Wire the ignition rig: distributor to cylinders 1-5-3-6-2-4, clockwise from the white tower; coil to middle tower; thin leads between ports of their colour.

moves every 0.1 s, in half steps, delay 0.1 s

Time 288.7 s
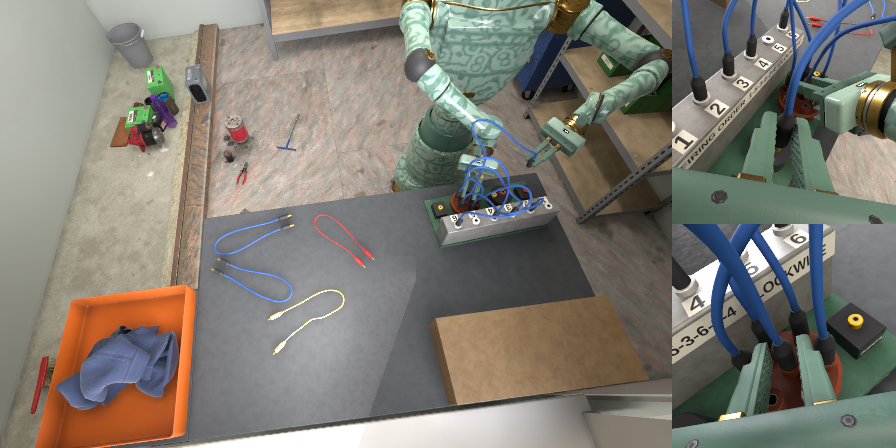C563 R591737390474554420405500531023e551673468 L628711403425548454448500585014e729688471

R516488547e510464504
R518484560502498500500e503464505
R507484564506496499500
R487484563511494498500
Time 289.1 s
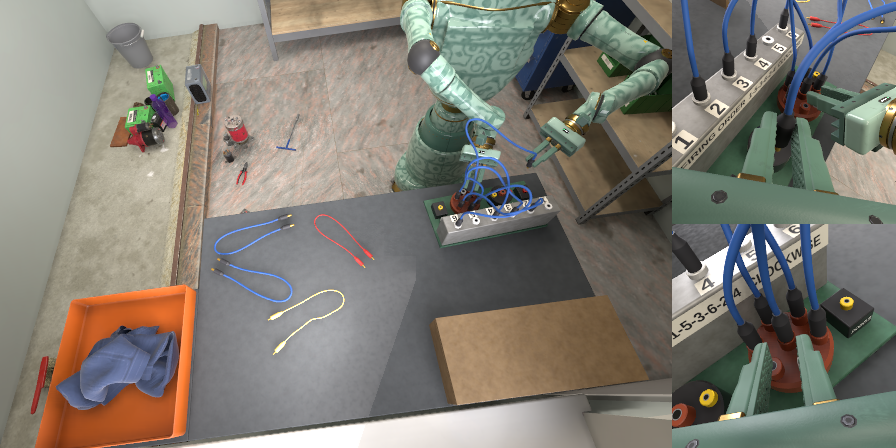C563 R594734399475554419405501530023e552666469 L628710403425548454448500585014e729688471

R459486552511494496500
R436488540511494496500
R427486536513494498500
R425486534513492498500
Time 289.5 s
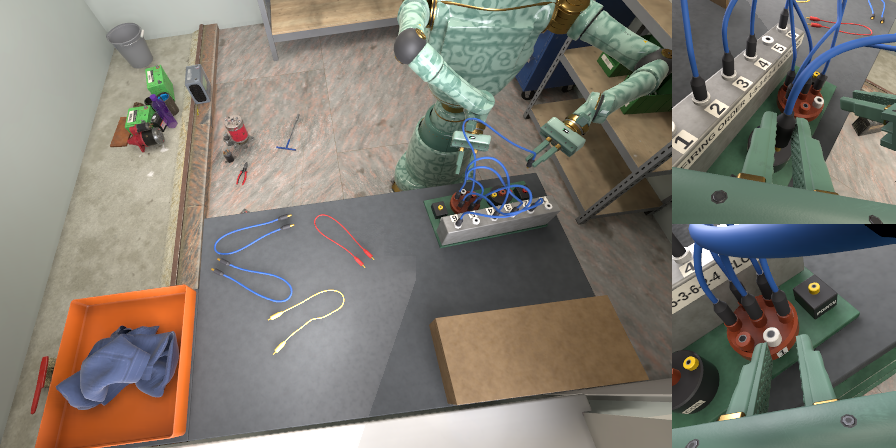C563 R586731410480560423403501526023e539659473 L628710404425548454448500585014e729688471

R425482525513492496500
R417474520510494492500
R413464519504494487500
R499496506500500500500 L499496506500500500500
